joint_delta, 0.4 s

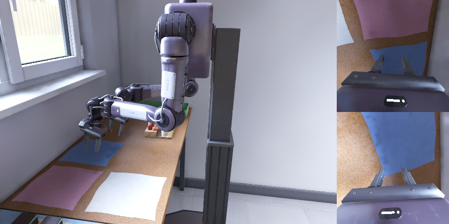R joints -5 7 -27 99 -7 -78 -43, 427 -66 88, 22 7 -97, 95 -22 20, 50. L joints -1 2 -22 93 17 -80 82, 470 118 89, 21 0 -98, 95 -22 20, 50. Torso joints 884. Base. Camera -46 1045 606, 16 -93 -33, -99 -17 1

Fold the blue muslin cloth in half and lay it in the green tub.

R637431583284422493416500 L615430537301509509530500 B500500500
